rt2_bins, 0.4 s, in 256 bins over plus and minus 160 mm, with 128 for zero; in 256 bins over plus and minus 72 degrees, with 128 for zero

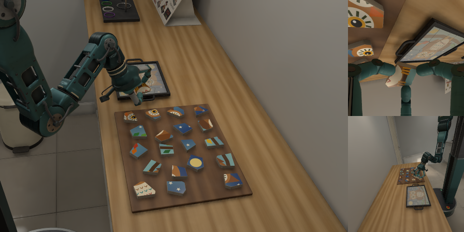R 377 316 92, 40 58 -70, -18 81 56, 41, tips 0 -29 137, 24 14 136, -25 14 136. Base. Camera 346 -717 809, 12 77 -63, 99 -9 7

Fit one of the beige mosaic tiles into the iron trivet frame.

0 103 188 115 89 136 198 211 128 128 128 128 128 128 128 128 128 128 128 128
